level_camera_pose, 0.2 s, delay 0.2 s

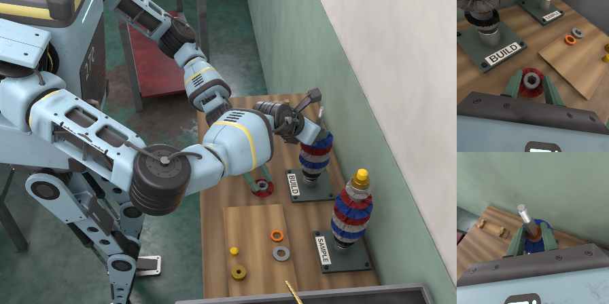R 209 756 845, 61 61 50, 63 0 -78, 32. L 76 946 839, 52 62 -59, -75 0 -66, 43. Base. Camera 971, -1 70 71, 100 2 0
R552689461561561550563500422032 L519736460552562441425500434043 B500500500

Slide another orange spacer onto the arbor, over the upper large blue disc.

R552690461561561550563500422047 L519736460552562441425500433000
